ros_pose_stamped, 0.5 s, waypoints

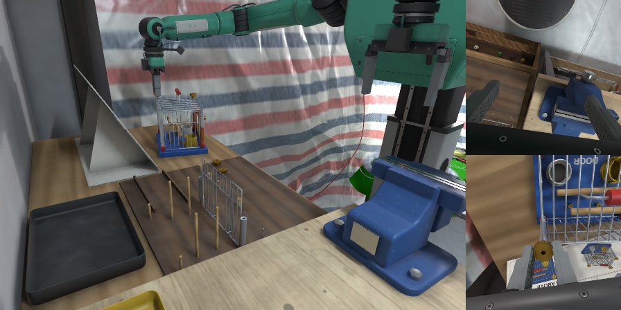R 491 -651 176, 0 0 -100, 22 98 0, 24. L 323 100 283, 0 0 -100, 0 100 0, 110. Base. Camera 911 373 387, -55 -74 -39, -81 59 2
right_pose: {position: {x: 0.4914, y: -0.6514, z: 0.1761}, orientation: {x: 0.110, y: 0.994, z: 0.002, w: 0.002}}
right_gripper: {position: 0.0238}
left_pose: {position: {x: 0.3233, y: 0.0998, z: 0.2826}, orientation: {x: 0.000, y: -1.000, z: -0.001, w: 0.001}}
left_gripper: {position: 0.1100}
base: {forward: 0.0000, left: 0.0000, turn_left: 0.000}

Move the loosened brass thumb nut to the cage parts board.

right_pose: {position: {x: 0.4889, y: -0.6392, z: 0.2119}, orientation: {x: 0.225, y: 0.974, z: 0.000, w: 0.004}}
right_gripper: {position: 0.0140}
left_pose: {position: {x: 0.3231, y: 0.0998, z: 0.2827}, orientation: {x: 0.000, y: -1.000, z: -0.001, w: 0.001}}
base: {forward: -0.0001, left: 0.0000, turn_left: 0.000}
